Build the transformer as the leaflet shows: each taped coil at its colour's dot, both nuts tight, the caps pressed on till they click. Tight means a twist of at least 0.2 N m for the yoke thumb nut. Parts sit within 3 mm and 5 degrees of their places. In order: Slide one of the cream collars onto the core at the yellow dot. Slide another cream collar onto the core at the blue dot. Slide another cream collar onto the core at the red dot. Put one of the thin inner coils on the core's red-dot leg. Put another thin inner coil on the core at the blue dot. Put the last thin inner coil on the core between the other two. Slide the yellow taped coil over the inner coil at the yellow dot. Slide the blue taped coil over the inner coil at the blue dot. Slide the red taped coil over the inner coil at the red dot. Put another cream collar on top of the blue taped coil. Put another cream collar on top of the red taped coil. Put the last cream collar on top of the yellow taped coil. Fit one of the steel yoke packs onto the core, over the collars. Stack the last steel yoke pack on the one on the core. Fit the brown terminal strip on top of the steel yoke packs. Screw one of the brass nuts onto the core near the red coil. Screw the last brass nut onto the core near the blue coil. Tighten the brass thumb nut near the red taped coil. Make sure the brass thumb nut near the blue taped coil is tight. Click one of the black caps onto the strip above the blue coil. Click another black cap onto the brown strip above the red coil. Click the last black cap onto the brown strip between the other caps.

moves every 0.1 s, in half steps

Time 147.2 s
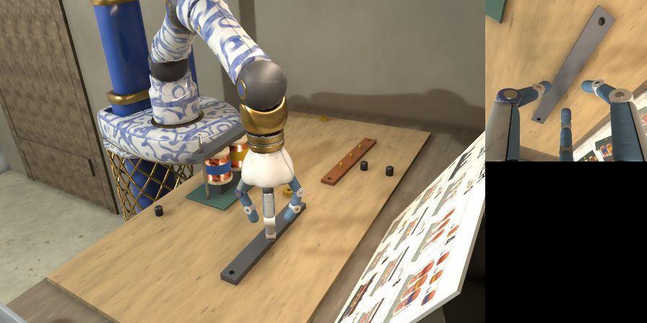C527 R500610400500600500584500445055t500465646i531518647m470518647e468525471

R500512504t500498500i501501500m498501500
R499526509
R499534509
R501536506500502500500
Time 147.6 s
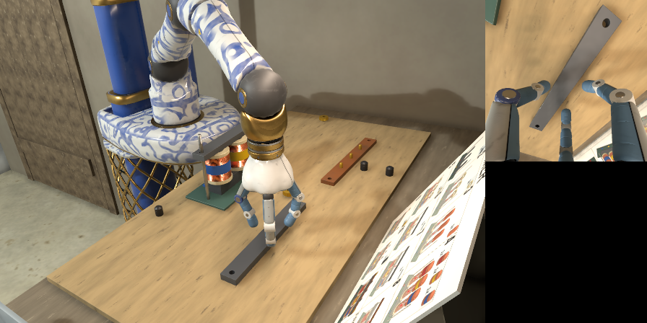C527 R500614401500600500584500445058t500463646i532519647m468518647e468526471

R501530503
R500522500
hold
R499506502
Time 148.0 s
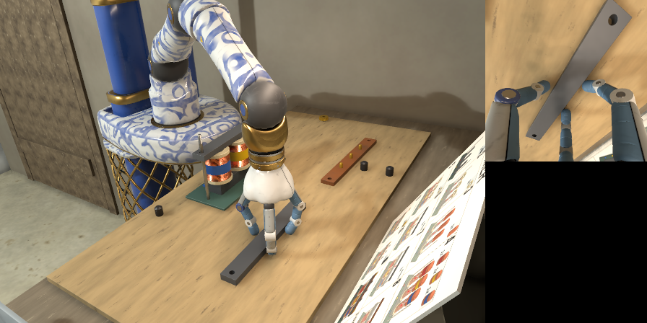C527 R500618401501600500583499444058t500463646i532519646m468518647e469527470

hold
hold
Rt500505500i496497500m505497500
R500506500503500502500t500511500i491494500m510494500
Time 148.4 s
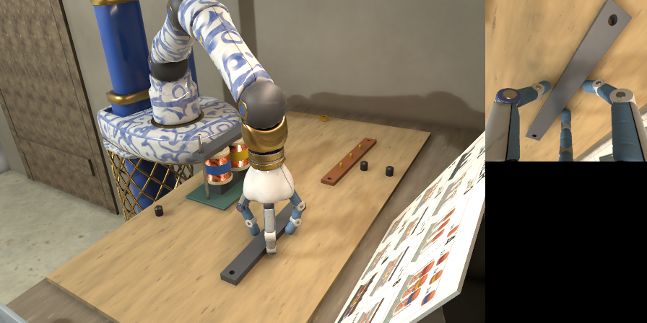C527 R500618401501600500583499444054t500466646i531518646m469518647e469527470

R500508500504500505500t500512500i490494500
R500508500506500509500t500509500i490494500m510494500
R503510499507500512500t500498499i490494500
R503514499507500512500i489493500m499500500
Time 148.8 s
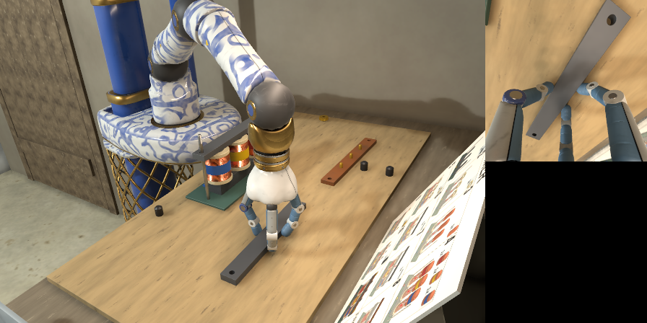C527 R501618401496600503583506445041t500468648i523513647m477513647e471530469

R500516500507500512500t500511497i494496498m506496498
R497518498508500510500t500524493i482489490m520489490
R497518498505500508500t500533486i472483480m531482480
Rt500534483i472480479m529481480
